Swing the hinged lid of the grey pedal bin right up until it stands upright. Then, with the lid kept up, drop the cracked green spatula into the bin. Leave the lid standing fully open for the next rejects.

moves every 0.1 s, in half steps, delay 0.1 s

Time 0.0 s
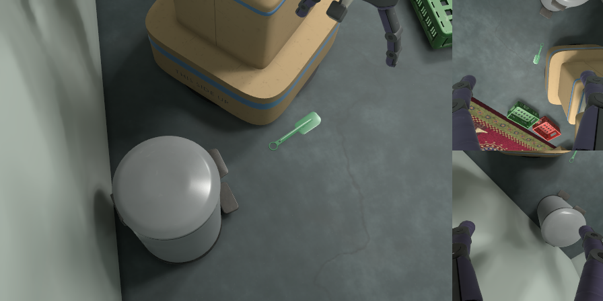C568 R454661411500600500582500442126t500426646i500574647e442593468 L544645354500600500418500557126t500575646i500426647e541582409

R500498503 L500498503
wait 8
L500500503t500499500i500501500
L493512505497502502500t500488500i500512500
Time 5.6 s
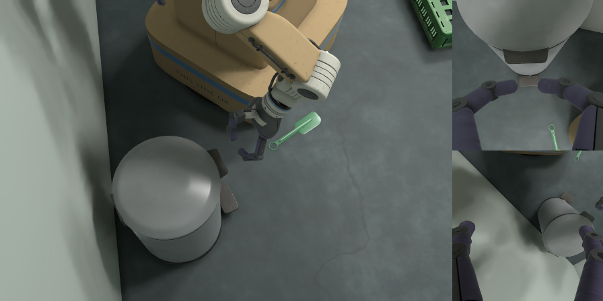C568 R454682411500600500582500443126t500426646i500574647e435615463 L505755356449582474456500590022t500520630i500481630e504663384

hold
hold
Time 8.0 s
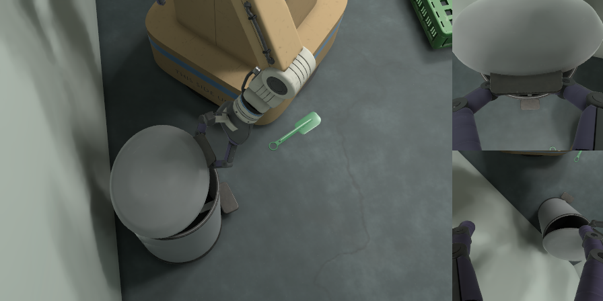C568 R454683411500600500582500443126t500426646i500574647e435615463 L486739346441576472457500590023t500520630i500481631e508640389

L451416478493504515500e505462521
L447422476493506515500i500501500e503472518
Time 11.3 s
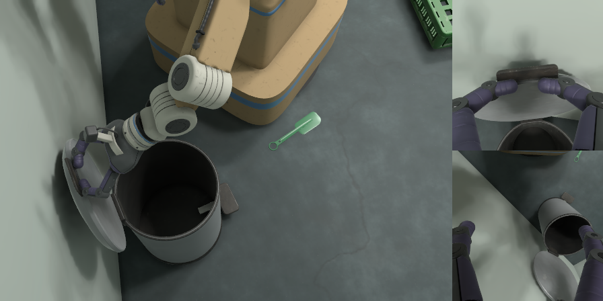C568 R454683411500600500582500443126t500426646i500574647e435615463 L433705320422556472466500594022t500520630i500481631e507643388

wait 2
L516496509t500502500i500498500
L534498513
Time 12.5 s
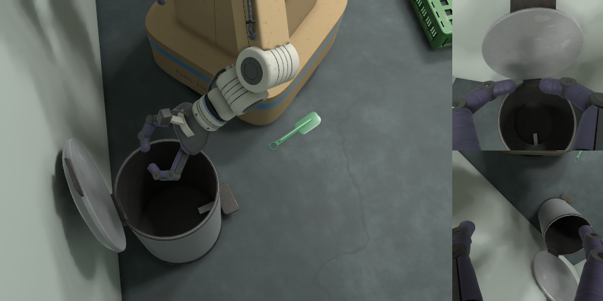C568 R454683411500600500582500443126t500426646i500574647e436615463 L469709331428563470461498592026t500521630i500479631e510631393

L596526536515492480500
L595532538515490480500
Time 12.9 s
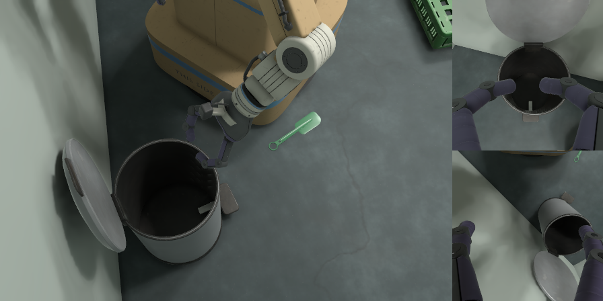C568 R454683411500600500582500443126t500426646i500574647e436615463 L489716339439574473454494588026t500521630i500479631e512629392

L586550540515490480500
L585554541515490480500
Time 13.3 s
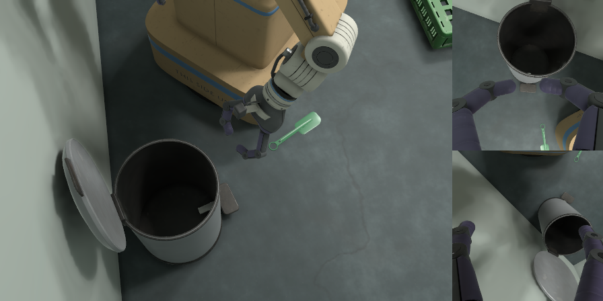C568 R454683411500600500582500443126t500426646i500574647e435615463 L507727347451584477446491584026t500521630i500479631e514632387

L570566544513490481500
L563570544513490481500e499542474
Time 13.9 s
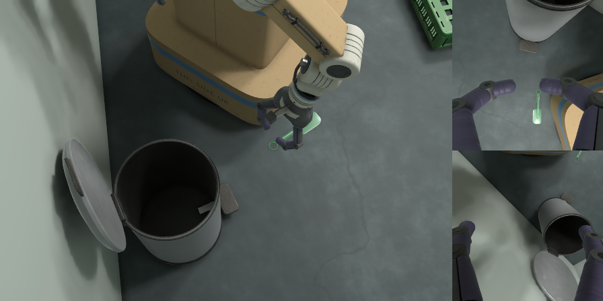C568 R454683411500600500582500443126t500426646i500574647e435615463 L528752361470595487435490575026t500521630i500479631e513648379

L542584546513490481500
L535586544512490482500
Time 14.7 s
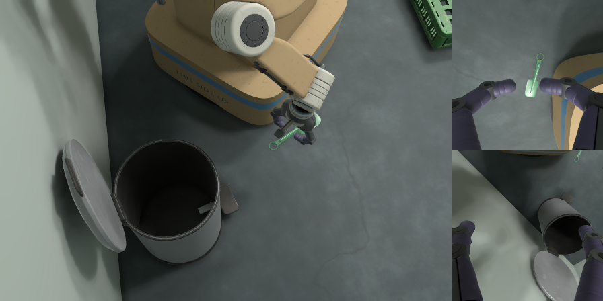C568 R454683411500600500582500443126t500426646i500574647e435615463 L542792380496600505422494562026t500521630i500479631e507684384

L509594540513490481500
L506594540512490482500
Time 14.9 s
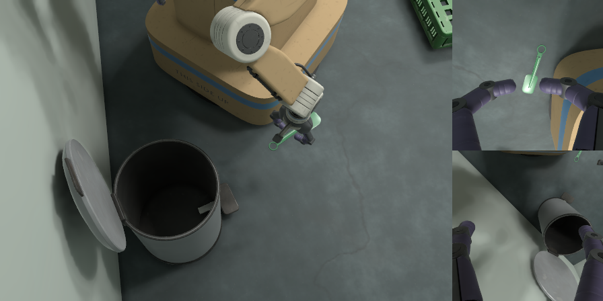C568 R454683411500600500582500443126t500426646i500574647e435615463 L544803385503599510419496559026t500521630i500479631e508692386

L503594539507492485500
L502596538505494489500e520584542
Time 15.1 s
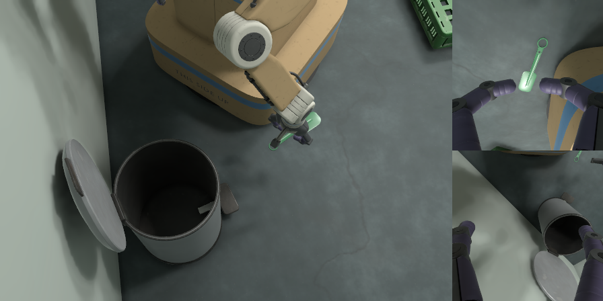C568 R454683411500600500582500443126t500426646i500574647e435615463 L544814389509598515417499556026t500521630i500479631e510700389

L498590536e523584550
L495584535e527576549
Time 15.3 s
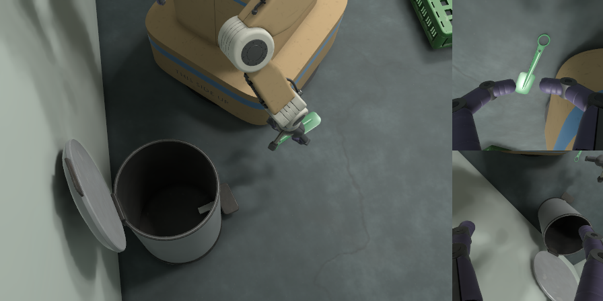C568 R454683411500600500582500443126t500426646i500574647e435615463 L544824393512598518416500554026t500521630i500479631e512709394

L496564525e527558539
L497546519
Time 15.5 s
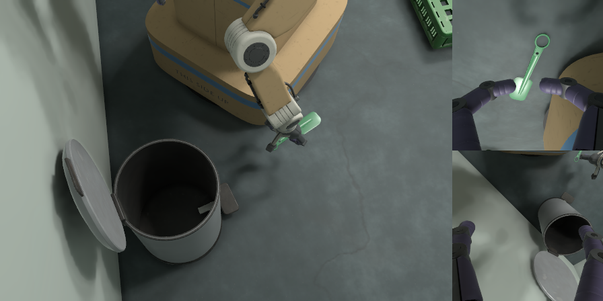C568 R454683411500600500582500443126t500426646i500574647e435615463 L544833397512598518416500554026t500521630i500479631e515716399

L497524510
hold
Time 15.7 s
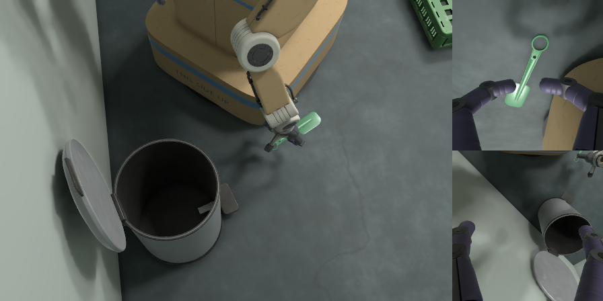C568 R454683411500600500582500443126t500426646i500574647e435615463 L543838398512598517416500555026t500521630i500479631e517718400

L500496500
hold
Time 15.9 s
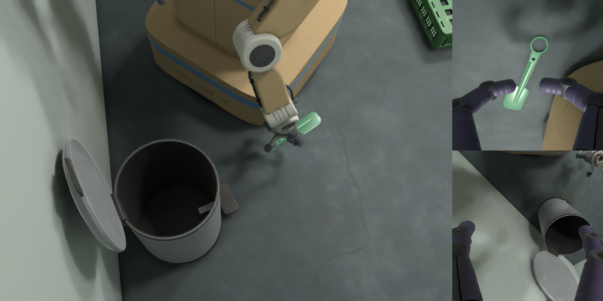C568 R454683411500600500582500443126t500426646i500574647e435615463 L543838398512598517416500555026t500521630i500479631e517718400

L501500502
L504516512
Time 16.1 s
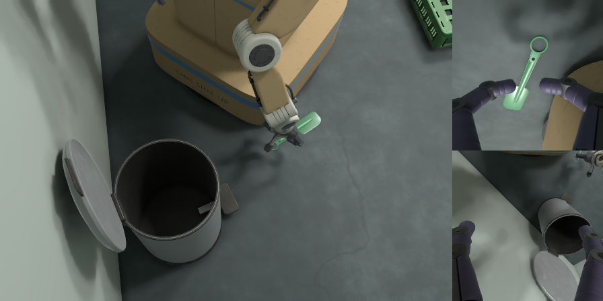C568 R454683411500600500582500443126t500426646i500574647e435615463 L543838398511598517416500555026t500521630i500479631e517718400

L506532523500502500500e524532524
L505544521e535542529
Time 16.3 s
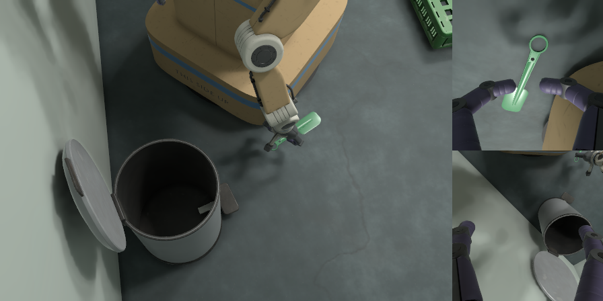C568 R454683411500600500582500443126t500426646i500574647e435615463 L544842401512598517416500555026t500521630i500479631e519721403

L503550518e548546527
L503544508498502501500e553542519
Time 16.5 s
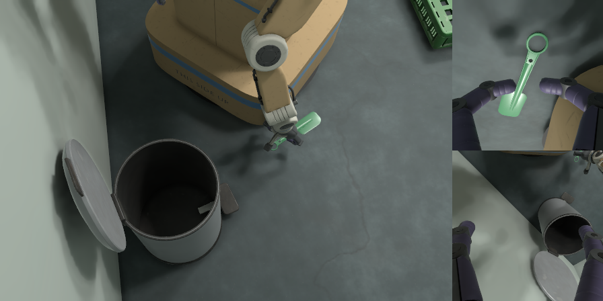C568 R454683411500600500582500443126t500426646i500574647e435615463 L544848402512598517417500555026t500521630i500479631e524726406

L501532504e548532513
L500516503e528518505
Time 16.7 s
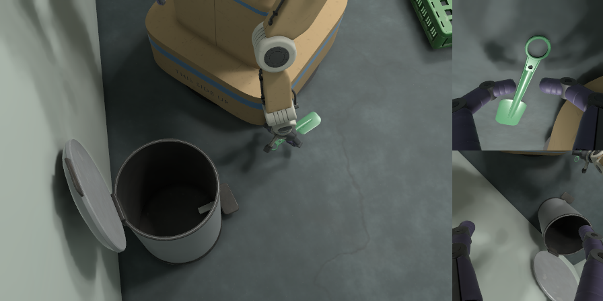C568 R454683411500600500582500443126t500426646i500574647e435615463 L544852403512598517417500556026t500521630i500479631e529730407

Le510506500
hold
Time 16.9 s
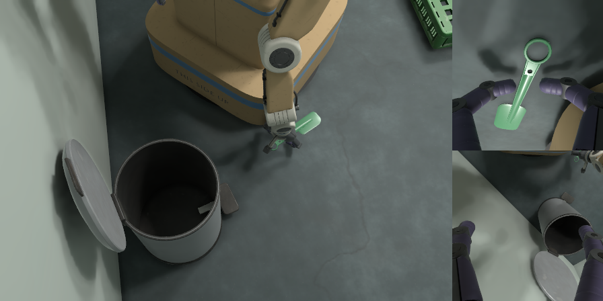C568 R454683411500600500582500443126t500426646i500574647e435615463 L544853403512598517417500556026t500521630i500479631e530730407

hold
hold
L500500500
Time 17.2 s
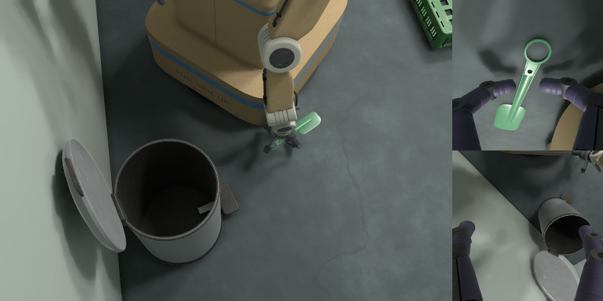C568 R454683411500600500582500443126t500426646i500574647e435615463 L544852403512598517417500556026t500521630i500479631e530730407

L501504502
L503508500
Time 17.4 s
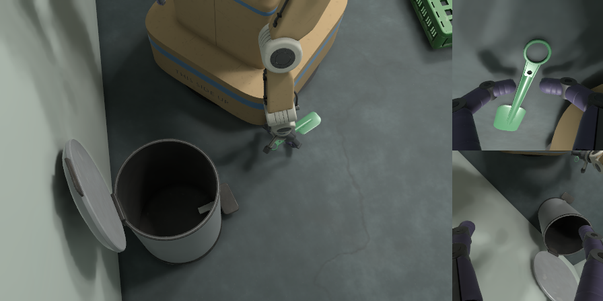C568 R454683411500600500582500443126t500426646i500574647e435615463 L544853403512598517417500556026t500521630i500479631e531731407

L503508500
L500508500
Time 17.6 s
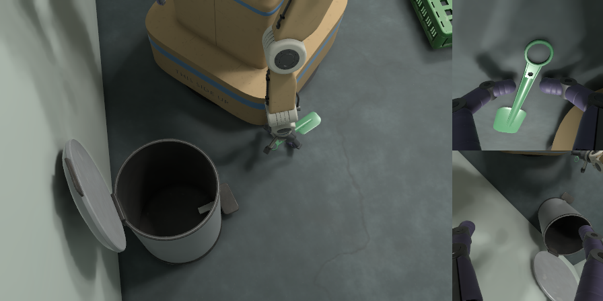C568 R454683411500600500582500443126t500426646i500574647e435615463 L544855403512598517417500556026t500521630i500479631e534732407

L501508502
L500494500
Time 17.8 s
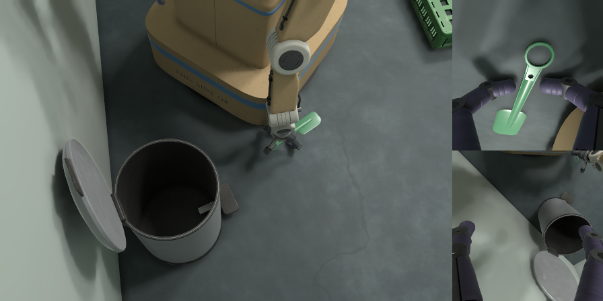C568 R454683412500600500582500443126t500426646i500574647e435615463 L545855403512598517417500556026t500521628i500479629e536733407

Lt500500502
hold
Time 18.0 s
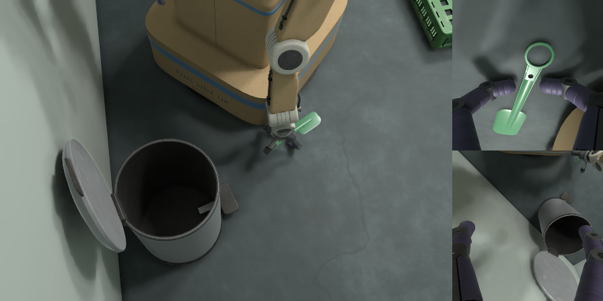C568 R454683411500600500582500443126t500426646i500574647e435615463 L544855403511598517417500556026t500522630i500479630e534732407

L501496502
hold
hold
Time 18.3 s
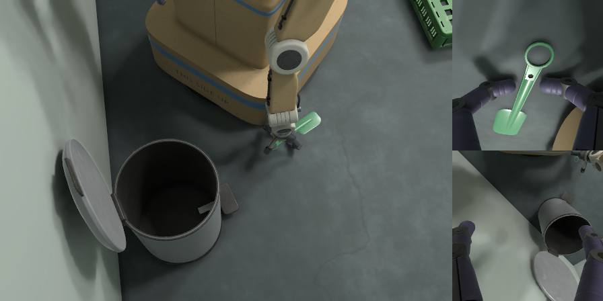C568 R454683411500600500582500443126t500426646i500574647e435615463 L545855403511598517417500556026t500521630i500479630e534732407

Lt500495500i500505500
hold
L501498502i500505500
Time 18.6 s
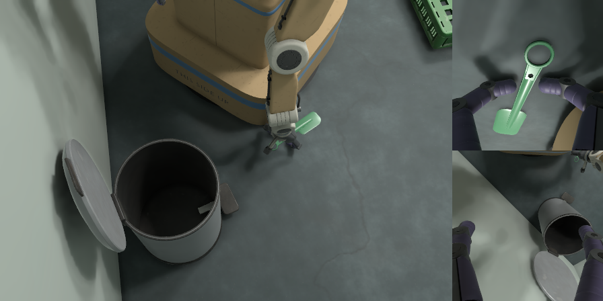C568 R454683411500600500582500443126t500426646i500574647e435615463 L545855403511598517417500556019t500518630i500482630e534732407

Lt500497500i500505500
Li500505500
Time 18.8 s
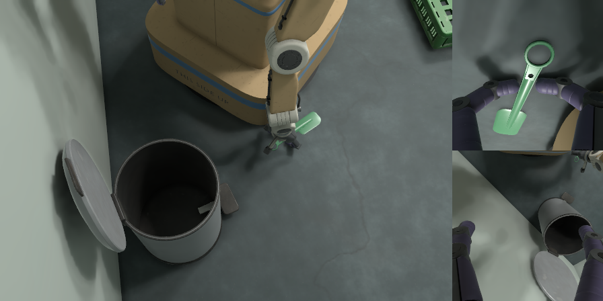C568 R454683411500600500582500443126t500426646i500574647e435615463 L545855403511598517417500556016t500517630i500484630e535732407

Lt500497500i500505500
Lt500500501i500500501
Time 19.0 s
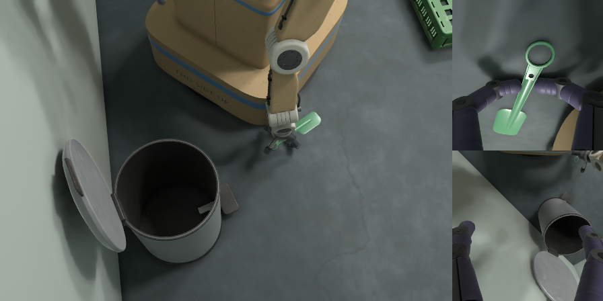C568 R454683411500600500582500443126t500426646i500574647e435615463 L545855403511598517417500556012t500515630i500487630e535732408

L500498500t500499499i500504498
Lt500498499i500504498
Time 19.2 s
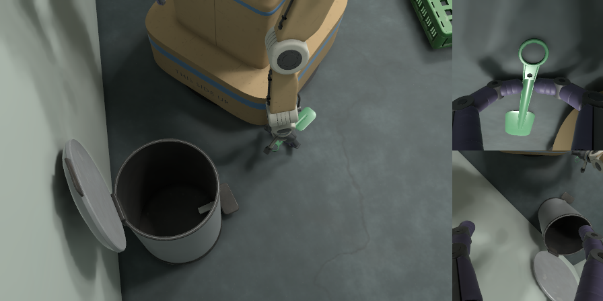C568 R454683411500600500582500443126t500426646i500574647e435615463 L545855403512598517417500556011t500515630i500487630e535732407

Li500505498
L500496500t500497499i500505498
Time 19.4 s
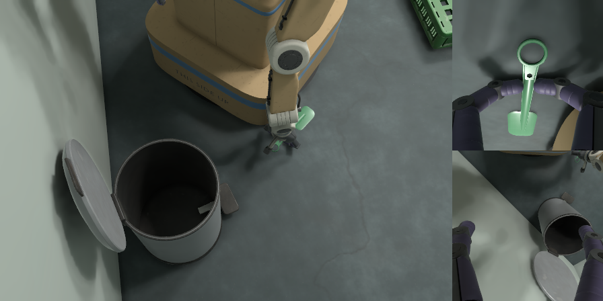C568 R454683411500600500582500443126t500426646i500574647e435615463 L545855403511598517417500556010t500515629i500488630e535732407

Lt500496499i500506498
Lt500496498i500507497
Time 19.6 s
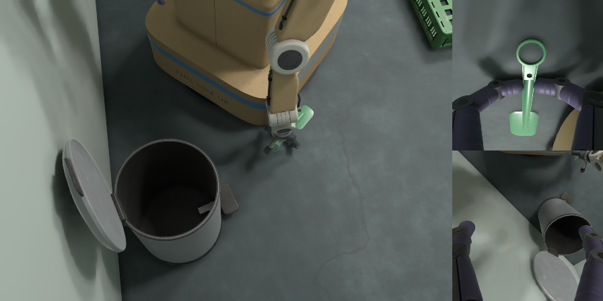C568 R454683411500600500582500443126t500426646i500574647e435615463 L545855403511598517417500556010t500515629i500488630e535732408

Lt500495498i500508496
Lt500494498i500509496
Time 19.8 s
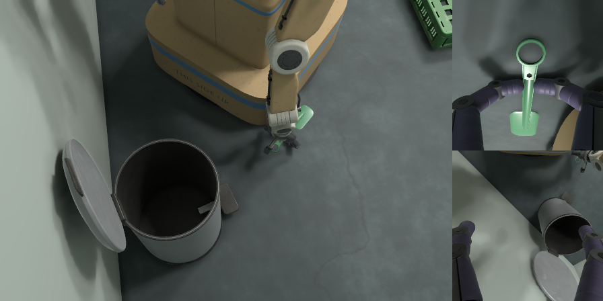C568 R454683411500600500582500443126t500426646i500574647e435615463 L545855403511598517417500556010t500515629i500488630e535732408

Lt500494497i500510495
Lt500493497
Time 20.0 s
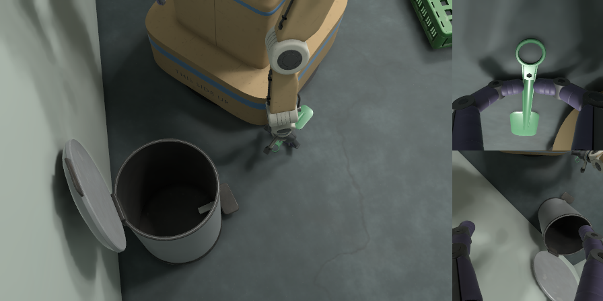C568 R454683411500600500582500443126t500426646i500574647e435615463 L545855403511598517417500556009t500514630i500488630e535732407

Lt500493496i500511494e507496485
hold
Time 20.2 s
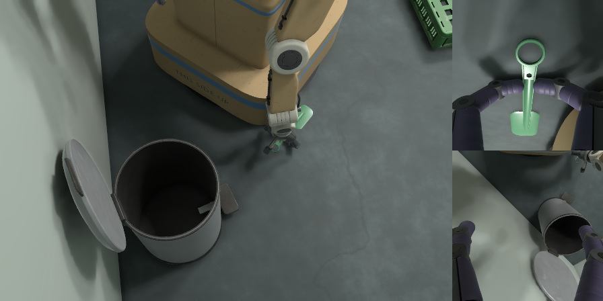C568 R454683411500600500582500443126t500426646i500574647e435615463 L545855403511598517417500556009t500514629i500488630e535732406

Le506496484
L500494500
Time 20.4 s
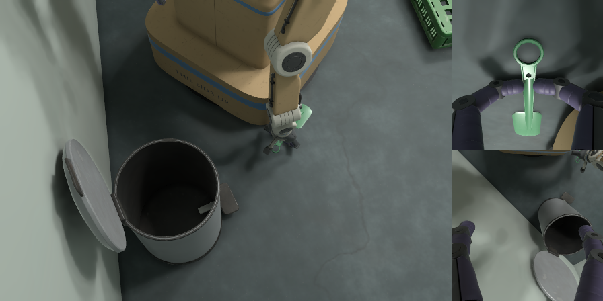C568 R454683411500600500582500443126t500426646i500574647e435615463 L545855403511598517417500556009t500514629i500489630e535731405

L500486500
L500476497t500495498i500508496
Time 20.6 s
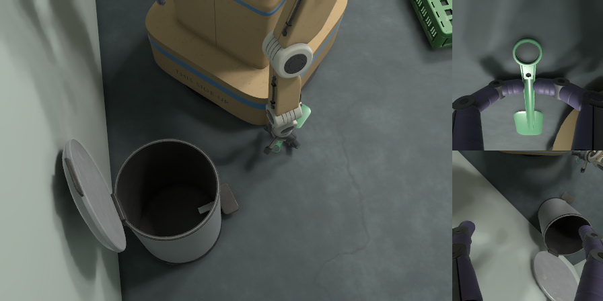C568 R454683411500600500582500443126t500426646i500574647e435615463 L545854403511598516417500556009t500514629i500489630e533730404

L503464493t500497499i500505498
L505450489502500499500e450470491
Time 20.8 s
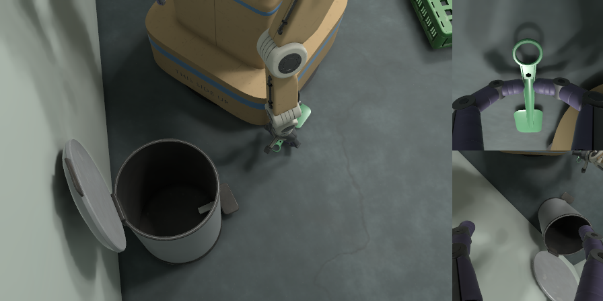C568 R454683411500600500582500443126t500426646i500574647e435615463 L545851402511598516417500556009t500514630i500489630e529727402

L504432485t500496498i500505497e437462497
L506418481i500507496e433452495
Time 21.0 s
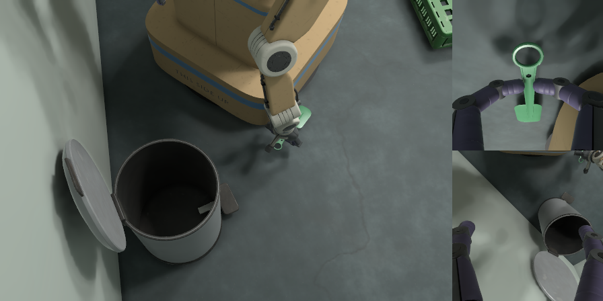C568 R454683411500600500582500443126t500426646i500574647e435615463 L545844401511598517417500556009t500514630i500489630e522723402

L507404475t500495497i500508496e438442485
L507392471500500500500t500494496i500509495e447428469
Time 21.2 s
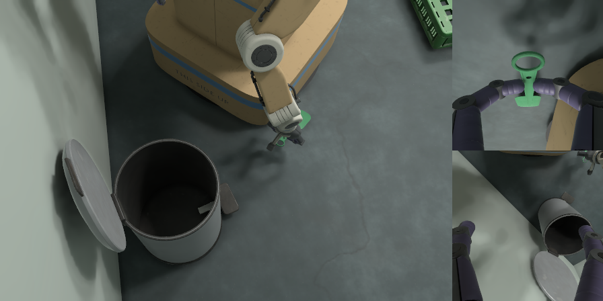C568 R454683411500600500582500443126t500426646i500574647e436615463 L546834398511598516417500556009t500514630i500489630e515717401

L504392471500502503500t500493496i500510494e458422461
L502392472500506503500t500492495i500511493e466420458
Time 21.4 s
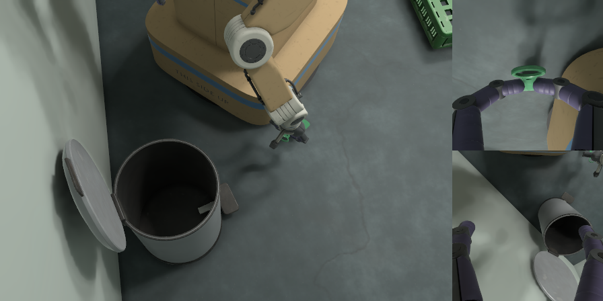C568 R454683411500600500582500443126t500426646i500574647e435615463 L547823395510598515418500557009t500514630i500489630e510709397

L499390471499508506500e473418458
L497394471497510507500i500512493e480422465
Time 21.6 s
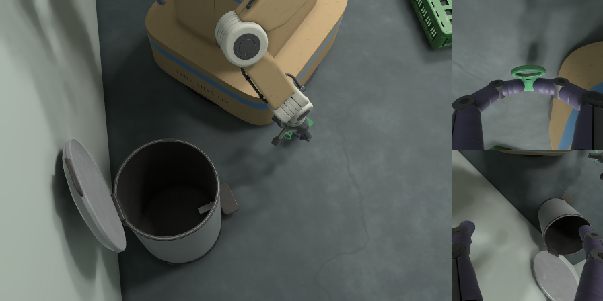C568 R454683411500600500582500443126t500426646i500574647e435615463 L547811391509599514419499559009t500514630i500489630e506699393

L495394469496512508500e485422469
L492394467497512510500e493416466
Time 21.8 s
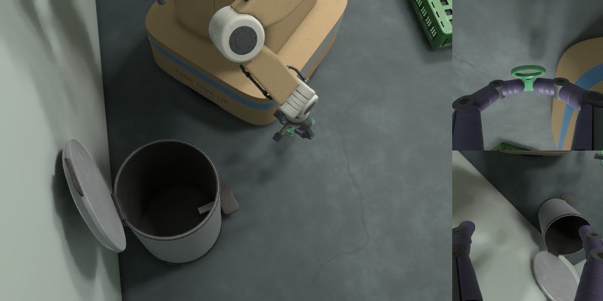C568 R454683411500600500582500443126t500426646i500574647e435615463 L546800388506599511422498563009t500514630i500489630e504691390

L489396464497512510500e499406464
L485396464497512510500e501404473
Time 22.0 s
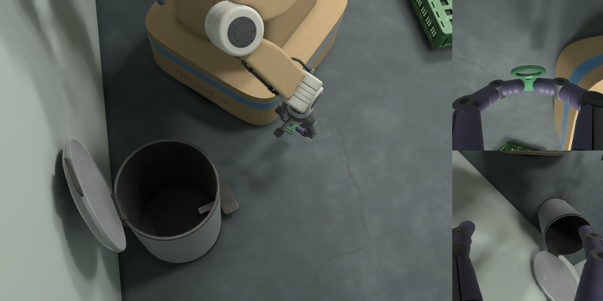C568 R454683411500600500582500443126t500426646i500574647e435615463 L545789384504600509425497566009t500514630i500489630e504681386

L482396464497512510500
L478394462497512510500
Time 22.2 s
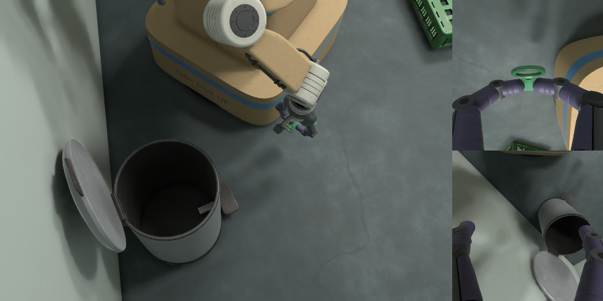C568 R454683411500600500582500443126t500426646i500574647e435615463 L543778380501600507428496569009t500514630i500489630e504671384

L474398462495512511500e504406499
L470400460495512511500e516392499
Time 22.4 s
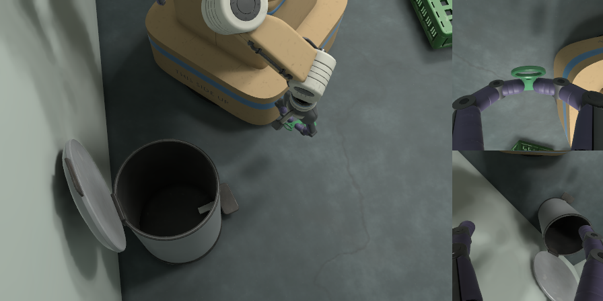C568 R454683411500600500582500443126t500426646i500574647e435615463 L540768376497600505431495572009t500514630i500489630e504661385

Re500504497 L466402458495514511500e522388507
L459402458495514511500e518400522
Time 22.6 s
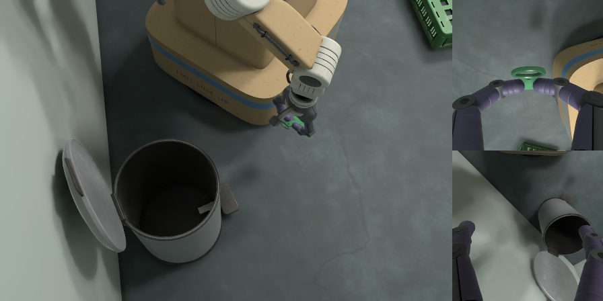C568 R454683411500600501582500443126t500426646i500574647e436616463 L537757371494600503435494576009t500514630i500489630e507649385

L456406458492514510500e512420531
L451412458494514512500i500511494
